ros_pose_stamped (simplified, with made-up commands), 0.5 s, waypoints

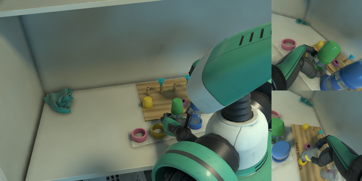R 368 -417 179, 0 0 -100, 100 8 0, 31, tips 15 22 124, 24 67 125, 6 69 125, -10 42 56, -22 42 51. L 375 -235 74, 27 -86 -44, -95 -31 1, 55, tips 15 -7 125, 24 -76 125, 7 -77 126, -10 -43 56, -22 -41 51. Base. Camera -126 545 883, 56 -60 -57, -76 -65 -6
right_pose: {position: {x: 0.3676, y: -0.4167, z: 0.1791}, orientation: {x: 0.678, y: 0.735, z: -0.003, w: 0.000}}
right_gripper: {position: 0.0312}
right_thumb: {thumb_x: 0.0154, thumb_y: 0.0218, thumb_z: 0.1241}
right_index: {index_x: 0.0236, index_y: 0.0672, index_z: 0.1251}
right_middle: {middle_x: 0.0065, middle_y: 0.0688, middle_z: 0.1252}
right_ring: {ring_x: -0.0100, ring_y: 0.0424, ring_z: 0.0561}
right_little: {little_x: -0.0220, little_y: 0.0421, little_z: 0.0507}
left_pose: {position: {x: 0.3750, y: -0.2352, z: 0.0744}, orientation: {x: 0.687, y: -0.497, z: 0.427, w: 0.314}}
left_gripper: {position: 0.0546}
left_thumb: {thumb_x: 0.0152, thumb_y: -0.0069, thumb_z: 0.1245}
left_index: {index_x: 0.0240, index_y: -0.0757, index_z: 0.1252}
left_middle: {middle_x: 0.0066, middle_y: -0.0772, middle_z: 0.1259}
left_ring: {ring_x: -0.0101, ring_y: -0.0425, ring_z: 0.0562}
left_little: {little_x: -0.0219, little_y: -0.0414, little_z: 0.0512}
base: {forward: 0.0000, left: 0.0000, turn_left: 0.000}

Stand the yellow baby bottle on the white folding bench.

right_pose: {position: {x: 0.4463, y: -0.3250, z: 0.1793}, orientation: {x: 0.683, y: 0.730, z: 0.000, w: 0.003}}
right_gripper: {position: 0.0159}
right_thumb: {thumb_x: 0.0165, thumb_y: 0.0391, thumb_z: 0.1203}
right_index: {index_x: 0.0226, index_y: 0.0592, index_z: 0.1232}
right_middle: {middle_x: 0.0063, middle_y: 0.0599, middle_z: 0.1223}
right_ring: {ring_x: -0.0100, ring_y: 0.0434, ring_z: 0.0561}
right_little: {little_x: -0.0216, little_y: 0.0421, little_z: 0.0506}
left_pose: {position: {x: 0.3554, y: -0.1698, z: 0.0796}, orientation: {x: 0.685, y: -0.497, z: 0.428, w: 0.317}}
left_gripper: {position: 0.0665}
left_thumb: {thumb_x: 0.0152, thumb_y: -0.0062, thumb_z: 0.1246}
left_index: {index_x: 0.0240, index_y: -0.0868, index_z: 0.1252}
left_middle: {middle_x: 0.0066, middle_y: -0.0885, middle_z: 0.1258}
left_ring: {ring_x: -0.0100, ring_y: -0.0404, ring_z: 0.0632}
left_little: {little_x: -0.0213, little_y: -0.0393, little_z: 0.0576}
base: {forward: 0.0000, left: 0.0001, turn_left: 0.000}
